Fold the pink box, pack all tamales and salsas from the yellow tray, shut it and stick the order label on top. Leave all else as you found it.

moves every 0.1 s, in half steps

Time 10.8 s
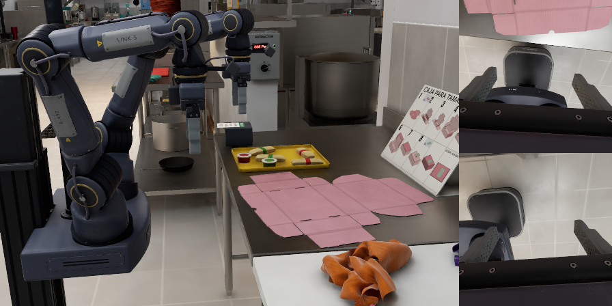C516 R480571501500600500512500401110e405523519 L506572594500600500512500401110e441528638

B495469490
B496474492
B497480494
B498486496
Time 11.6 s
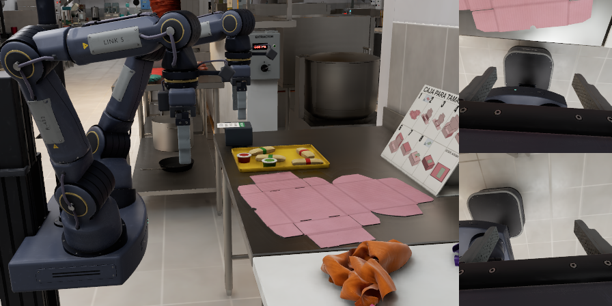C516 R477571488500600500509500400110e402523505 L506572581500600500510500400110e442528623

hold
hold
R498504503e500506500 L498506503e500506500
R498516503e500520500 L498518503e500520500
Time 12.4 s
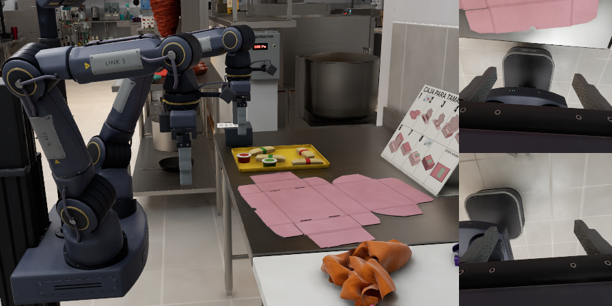C516 R477583488499600500509500400110e402532506 L506583580500600500510500400110e442536624

R497540501e500542500 L499542502e502542501
R497536501e500540500 L499538502e503542499
R499536502e500540500 L499538502e500540500
R498540503e500542500 L496540502e500540500
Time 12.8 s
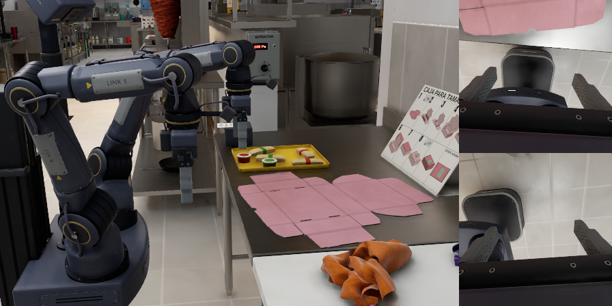C516 R477591487500600500509500400110e402541505 L506592580500600500510500400110e442545624

R496536502e500540500 L497536501e500540500
R497538501e500540500 L499538502e500540500
R499536502e501540498 L499538502e500540500
R499534502e501540498 L496536502e500540500
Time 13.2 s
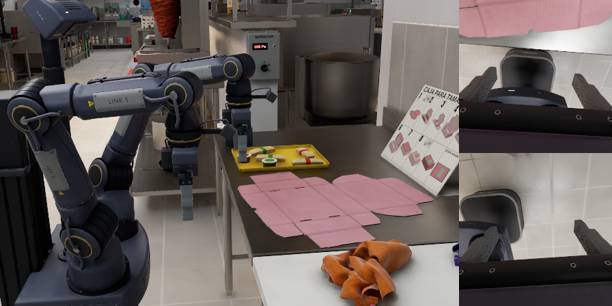C516 R477600488500600500510500400110e402549505 L506601580500600500510500400110e442554624

R497528501e503540499 L496528502e501542498
R497514501e502528501 L499514502e502530497
hold
hold
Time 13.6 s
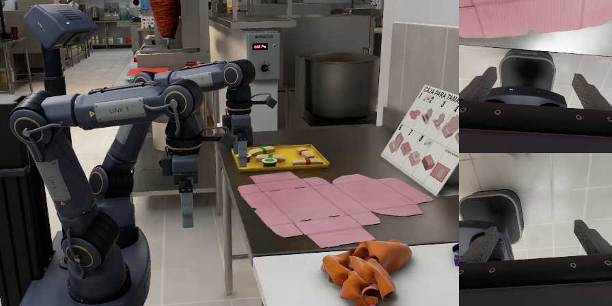C516 R477603487500600500509500400110e402555505 L506604580500600500510500400110e442560623

hold
hold
R504502505500500500491 L500500507501500498488
R533508522499498494500 L520508535503498492500
R567512540499496490482 L542518564505496489476
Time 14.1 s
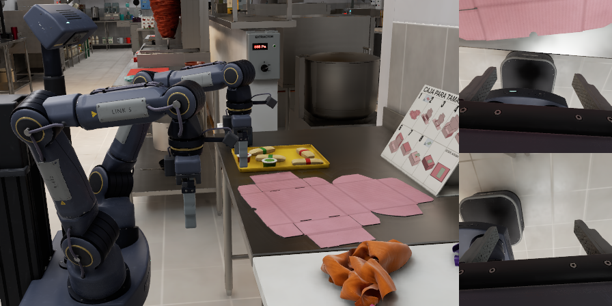C516 R480604489501600500510500400110e404555505 L508604583502600501510501401110e442559624

R583516548499494487500 L553522579507496486500
R586516547500496486473 L552520580507496483470
R585516549500496486500 L552520580507496483500
R583516548500494486488 L552520580508496484487
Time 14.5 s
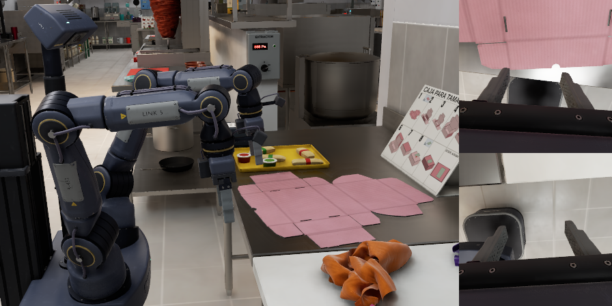C516 R499607499510599500513498401083e415555502 L520610600513599506514505401073e442559630

R583516545500494486500 L550520576507496486500
R583514545500496486491 L550520576506496484488
R584516546500496486500 L552522578507496483500
R583516548500496486490 L552520578508496484487
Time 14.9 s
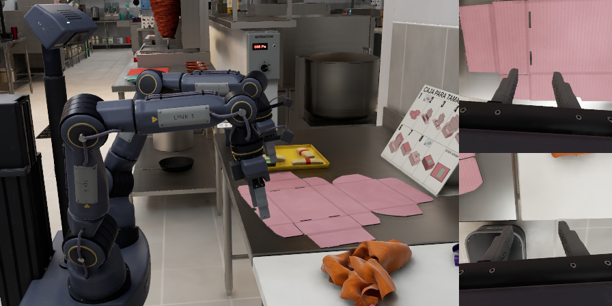C516 R518611509520598500517497401065e428557501 L532614617524596512517508402049e443560635

R584514546498496484500 L550520576508496484500
R583514545497494486491 L550520576507496483488
R583516548499494487500 L552520578507496483500
R583516545500496486491 L552520578507496486488
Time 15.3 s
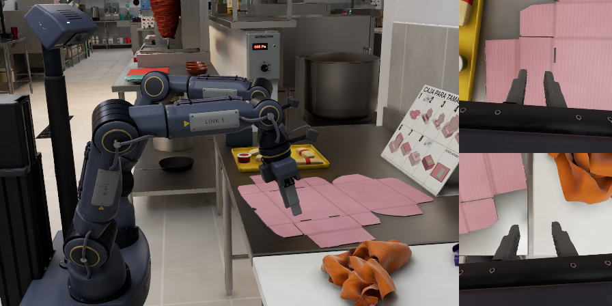C516 R537615519529596500520494402046e443561502 L544619634535592518521511403024e446562638

R581516544500496486500 L550520576507496486500
R581514544500496486491 L550520576507496483488
R584516546500494486500 L550520576507496483500
R583516545500494486491 L546518571507498486500
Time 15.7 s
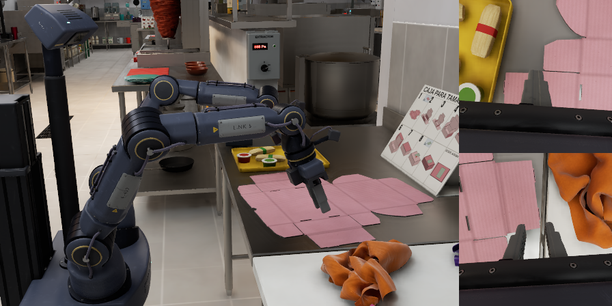C516 R556619529538592501523492403028e457566507 L555624650544586524526513404000e451565642

R583516545499496487500 L529510543504498491500
R583514545499496487491 L507502514
R584516544500496486500 L497496501501500498500
R582514542498496484491
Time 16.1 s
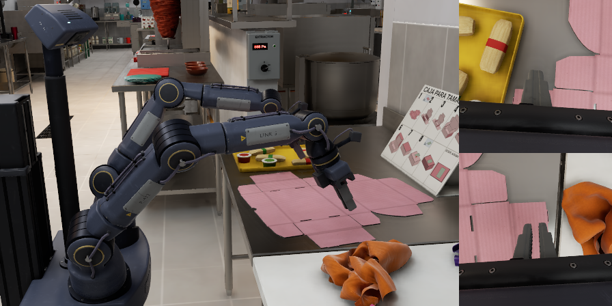C516 R575623539546589502525489404009e472575515 L559626656548584526527514405000e453567643

R583516545498496484500
R578514542500496486500
R547508524
hold
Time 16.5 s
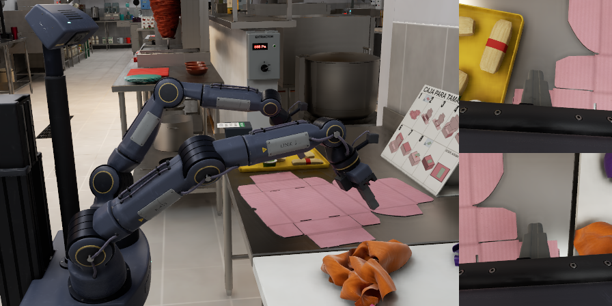C516 R590626547553585503526486405000e483586525 L559626656548584526527514405000e453567643

R498496499499498497500
hold
hold
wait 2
R497496498
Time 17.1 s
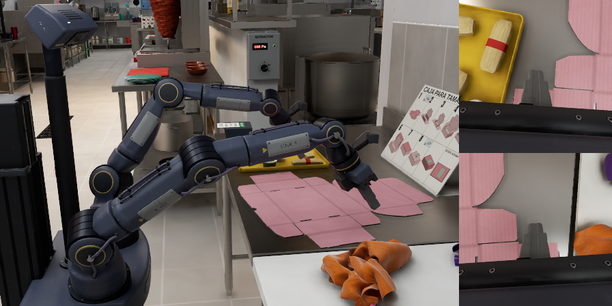C516 R590626547554584503527486405000e483586525 L559626656548584526527514405000e453567643

hold
hold
R497498501
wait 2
R496528499 L494528498
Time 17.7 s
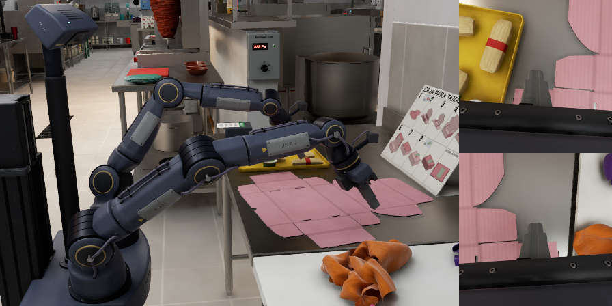C516 R590626547554584503527486405000e483586525 L559626656548584526527514405000e453567643

R492558497 L492558497
R493562496 L494560498
R494550498 L496552499
R494536501 L496538499
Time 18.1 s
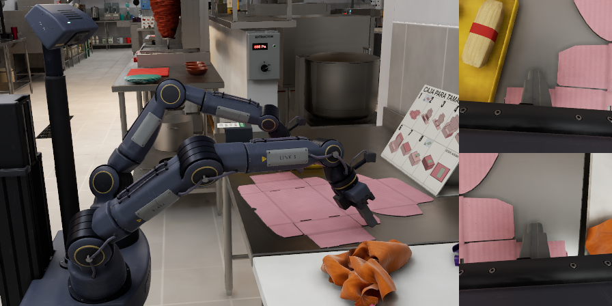C516 R589638546554584503527486405000e482585522 L558638656548584526527514405000e454568642

R497526501e507510493 L496526499
R498512499 L498510499
hold
hold
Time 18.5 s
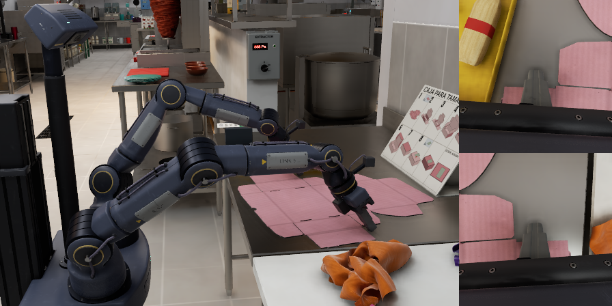C516 R589641546555584503527486405000e482586520 L558641656548584526527514405000e455568642

R488502497 L489504498
R477500495 L477500495
R457500488498504506500 L456500490499504509500
R442500486498508511500 L442500486497508515500
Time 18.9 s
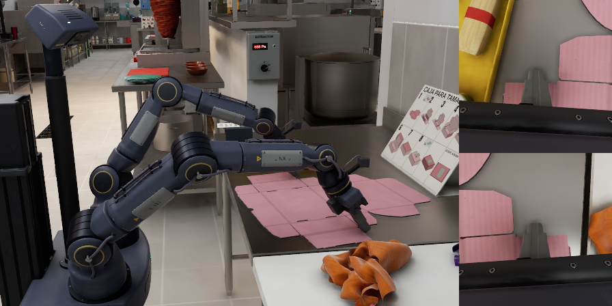C516 R583641545553585502525486404000e479582518 L552641654546586524524514404000e452566643

R438500488498508511500 L438502485496508517500
R440500489499506509500 L440502486496508517500
R441500487499506509500 L440502486496510517500
R441500487498508511500 L440502486496508517500
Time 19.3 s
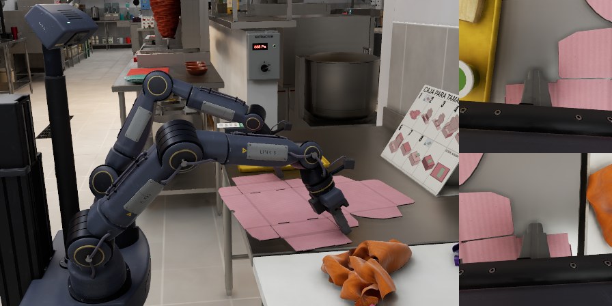C516 R570641542547588498521487403000e471574516 L540641652537591519516514402000e445562646

R440500489498508511500 L440502486496508517500
R440500489498508511500 L441502487497508515500
R440500486498508511500 L458502491498506511500
R441500487498506511500 L479500496
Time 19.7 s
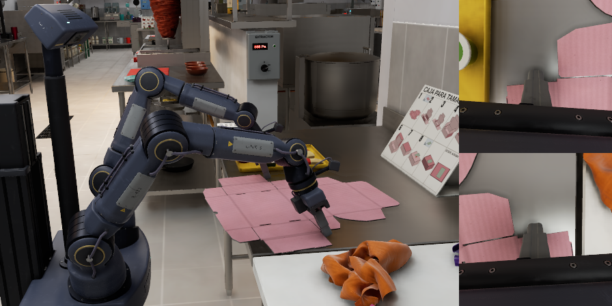C516 R558641539541591494516487402000e464569514 L530641650530594516510514401000e439560648

R441500487498506511500 L491500499
R443500489498508511500
R438500488498508511500
R443500489498508511500
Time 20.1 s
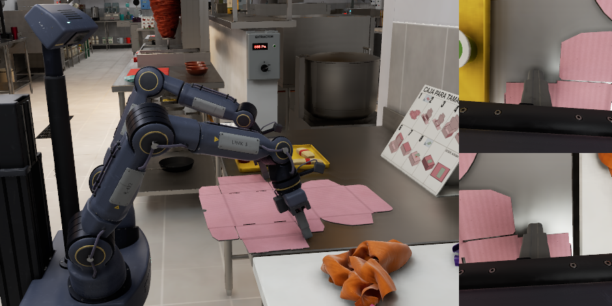C516 R545641537534594491512486402000e457564512 L529641649530594516510514401000e438559648

R462500492
R481500497
R491500499
R492496504500500500514 L503498499497500501500
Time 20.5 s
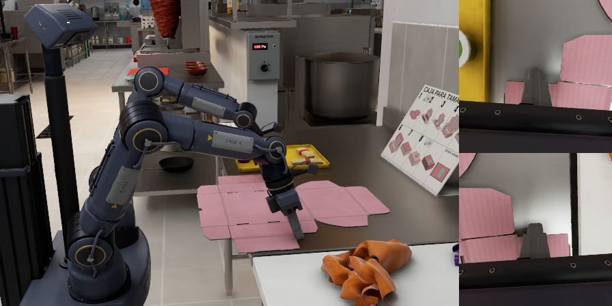C516 R541641536532594490510486402000e454563511 L529641649529594516510513401000e438559648

R478478522503500499510 L523482498477500499500
R460458543506498499517 L547464498453500495500
R437460555506500499500 L563466499441500495500
R425474556504500498526 L572482497440502494500
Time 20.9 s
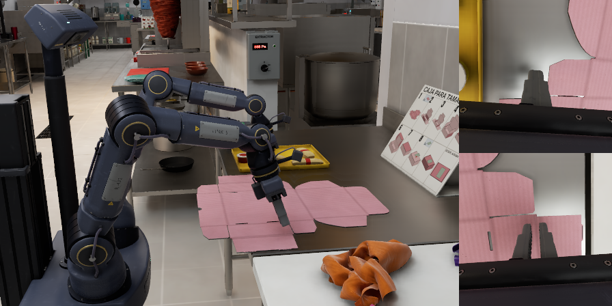C516 R533635544533594493510489401011e447560511 L538636649531594489510485402000e443564655

R418484558506500499500 L578490494440500494500
R416490562506500499519 L578490494440500494500
R419500564506500499500 L578492491440500494500
R420506567506500499508 L573494495442500493500
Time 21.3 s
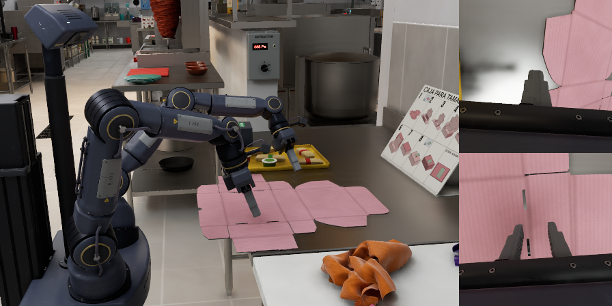C516 R513633560535594497510493401041e438556511 L557634647534576444509439422000e458580665

R423510566506500499500 L543494497464500496500
R423510566506498499509 L514496500487500498500
R424508565507498497500
R423508566507500500508
